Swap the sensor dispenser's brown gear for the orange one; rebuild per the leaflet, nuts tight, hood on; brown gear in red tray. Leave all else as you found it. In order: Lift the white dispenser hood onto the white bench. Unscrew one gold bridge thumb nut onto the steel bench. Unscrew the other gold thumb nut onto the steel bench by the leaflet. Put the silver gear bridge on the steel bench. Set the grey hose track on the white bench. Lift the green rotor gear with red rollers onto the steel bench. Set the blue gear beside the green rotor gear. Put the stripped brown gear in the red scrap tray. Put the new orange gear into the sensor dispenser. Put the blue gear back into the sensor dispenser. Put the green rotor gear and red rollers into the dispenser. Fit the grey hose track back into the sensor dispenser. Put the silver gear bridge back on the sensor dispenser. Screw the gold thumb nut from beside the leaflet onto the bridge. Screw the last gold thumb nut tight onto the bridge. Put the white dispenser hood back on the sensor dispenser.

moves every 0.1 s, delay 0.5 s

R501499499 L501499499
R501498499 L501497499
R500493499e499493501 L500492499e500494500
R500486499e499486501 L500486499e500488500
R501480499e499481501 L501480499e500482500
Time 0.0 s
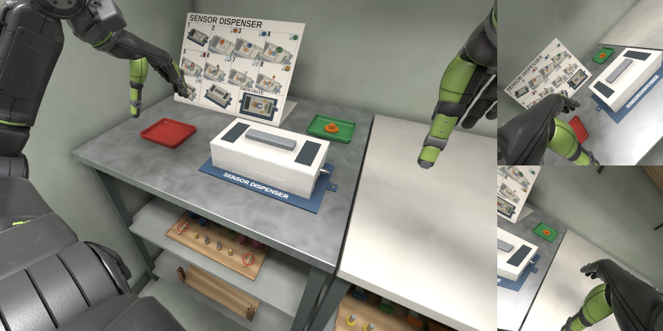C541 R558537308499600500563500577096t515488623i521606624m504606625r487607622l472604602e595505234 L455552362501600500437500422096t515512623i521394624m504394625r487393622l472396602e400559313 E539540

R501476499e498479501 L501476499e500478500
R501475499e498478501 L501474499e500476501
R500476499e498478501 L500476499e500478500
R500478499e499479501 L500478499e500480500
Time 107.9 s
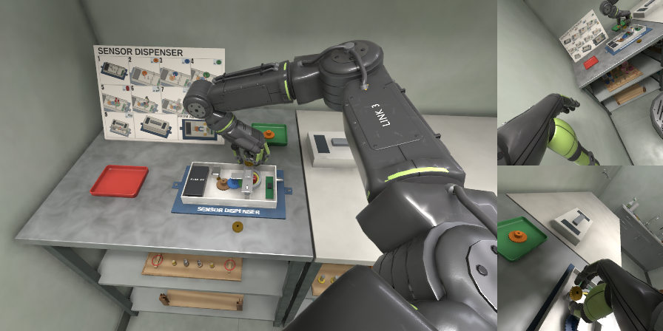C546 R502613366500600500600500498030t516524625i524569626m507569625r490540566l478539560e542541340 L379563215500600501508501400096t515512623i521394624m504394625r487393622l472396602e395573148 E464545

Rt500506500i500494500m500495500
Rt500506500i500494500m500494500
Rt500501499i500499499m500494499
Rt500504499i500497499m500499499
Rt501509497i499495498m499498498r500500499l500500499
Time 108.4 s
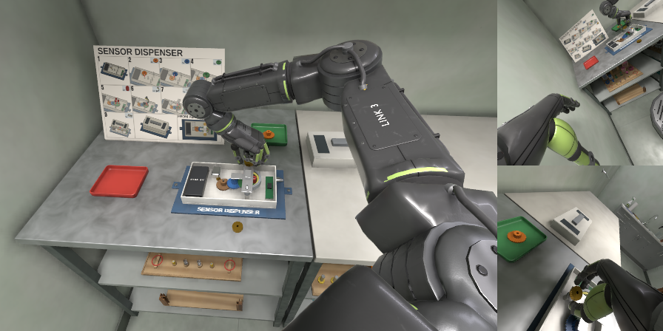C546 R502613366500600500600500498028t515525625i524568626m507568625r490540566l478539560e542541340 L379563215500600501508501400096t515512623i521394624m504394625r487393622l472396602e395573148 E464545

Rt501512497i499494499m499497498r500500497l501500497
hold
R502499500500484501500m500496499r500500497l501501497
R502499500500462500500i499494498r500500497l501501497
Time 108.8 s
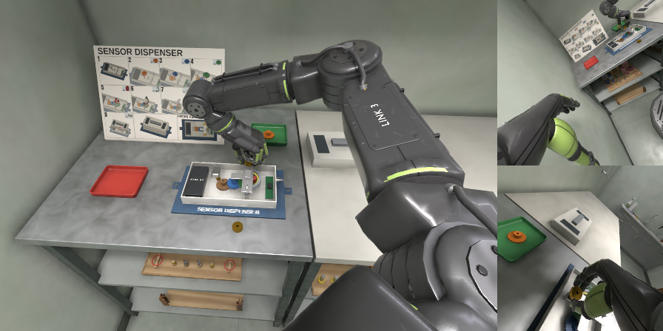C546 R502613366501600500600499498021t515528625i524564626m507563626r490540566l478539560e541540340 L379563215500600501508501400096t515512623i521394624m504394625r487393622l472396602e395573148 E464545

R502499500501450500500i499493498r500500497e524488497
R502499500501447500500t501512497r500500497l500500498
R501498500501447500500t501513496i499493498m500495498r500501497l500500498
R501499500500447500500l500500498
R501499500500447500500r500501498l500501498
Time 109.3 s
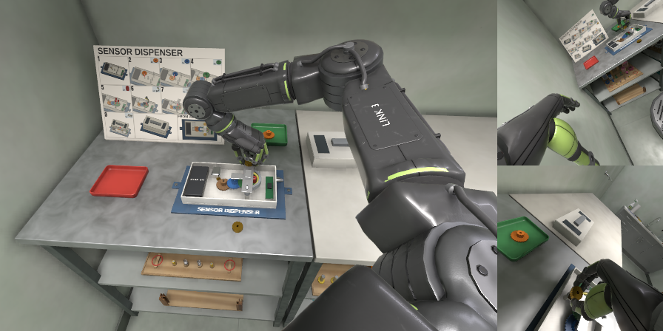C546 R502613366500600500600500508019t515530624i524564626m506563625r490540563l479539557e543540340 L379563215500600501508500400096t515512623i521394624m504394625r487393622l472396602e395573148 E464545

R501498500501447500500t501513497
R501498499501446500500e553515480
R501498499501447500500r499501499l500501499
R501497500501452501500
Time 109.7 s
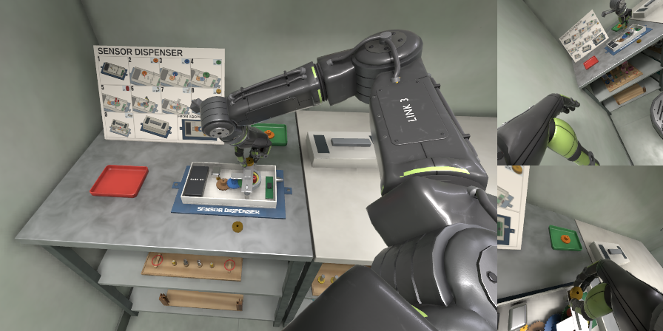C546 R502613366500600500573500568019t515530625i524563626m506563625r490540560l479540554e556536339 L379563215500600501508501400096t515512623i521394624m504394625r487393622l472396602e395573148 E464545

R500497500500458501500
R500498500500461500500i498491498r500502499
R500498500501465500500
R500497500501468501500
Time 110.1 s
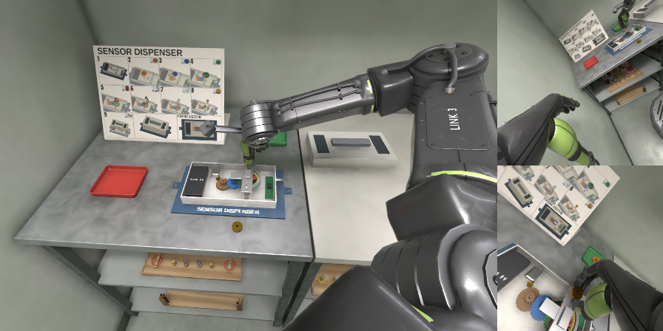C546 R502613366500600499501501600018t515530624i524564626m506563625r490541557l479541552e577540332 L379563215500600501508501400096t515512623i521394624m504394625r487393622l472396602e394573148 E464545

R501497501500469501500
R501498501501468500500
R500498500501467500500
R500498500501466500500
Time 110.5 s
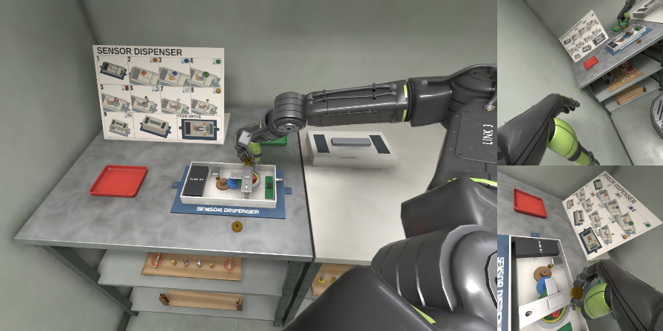C546 R502613366501600499431501572018t515531625i524564626m506564625r490542556l478542551e588543325 L379562215500600501508501400096t515512623i521394624m504394625r487393622l472396602e394572148 E464545

R500498500501464500500
R500498500500458499500t499512497i499491497
R500499500500453499500e465501519
R500499499501449500500
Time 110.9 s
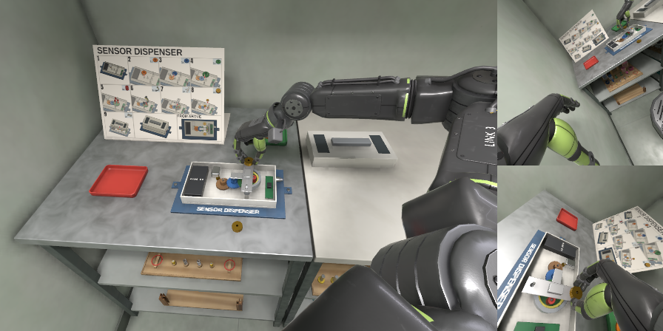C546 R502613366500600500405501532018t516530625i524564626m506563625r490543556l478542551e588544325 L379563215500600501508501400096t515512623i521394624m504394625r487393622l472396602e394572148 E464545

R500499499501447500500
R501499499501446499500e449503517
R501499499501446498500
R501499499501446498500e450499509
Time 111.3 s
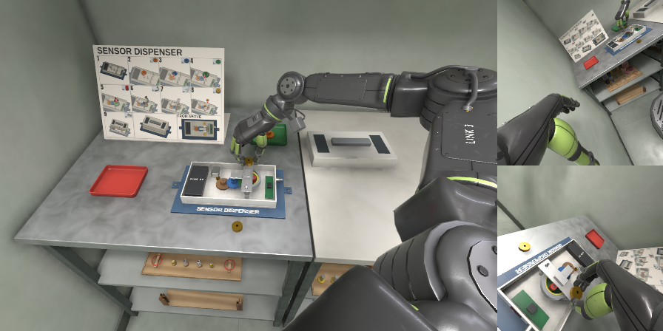C546 R502613366501600500403500477018t516530625i524564626m506563625r490543556l478542551e581546330 L379563215500600501508501400096t515512623i521394624m504394625r487393622l472396602e394572148 E464545

R501499499501446498500
R501499499501445498500
R502500499501448498500e472494500
R502499500501459498500
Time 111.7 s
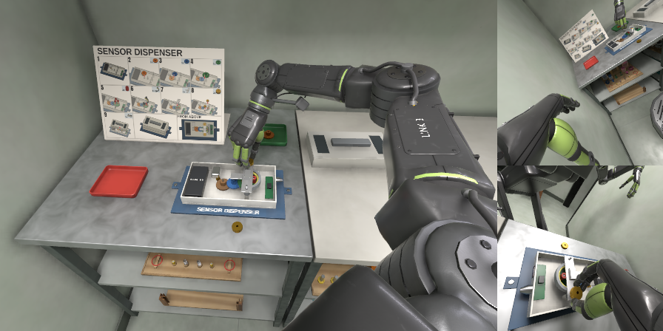C546 R502613366499600500447500415018t514530625i524564626m506563625r490543556l478542551e562548338 L379563215500600501508500400096t515512623i521394624m504394625r487393622l472396602e394573148 E464545

R502499500501471498500
R502499500501485499500
hold
hold
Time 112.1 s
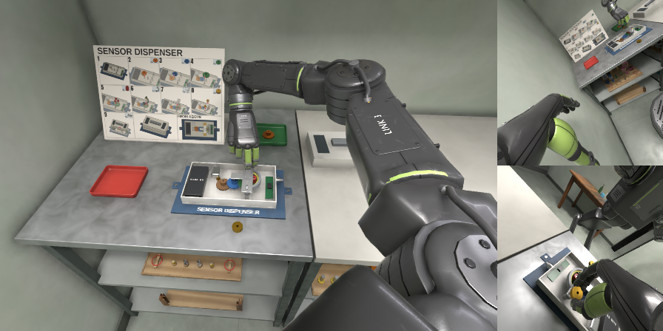C546 R502613366499600500525500403018t514530625i524563626m506563625r490543556l478542551e544548341 L379563215500600500508500400096t515512623i521394624m504394625r487393622l472396602e395573148 E464545

hold
Rt502513496
hold
hold
